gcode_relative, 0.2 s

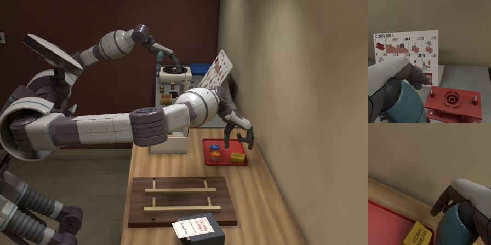R 926 -52 82, 0 0 -100, 98 -19 0, 53, tips 21 7 153, 21 108 155, 9 54 92. L 647 532 246, 18 -29 -94, -86 -51 -1, 119, tips 22 14 152, 30 -130 154, 6 -130 154. Base. Camera 521 -1605 866, 9 91 -40, 100 -9 3

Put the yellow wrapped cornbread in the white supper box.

T1 G91 G1 X0.3 Y-0.7 Z-21.6 A0.0 B0.0 C0.0 S48.1
T1 M100 (thumb) 0.0 1.0 0.0
T1 M100 (index) -0.1 -2.4 0.0
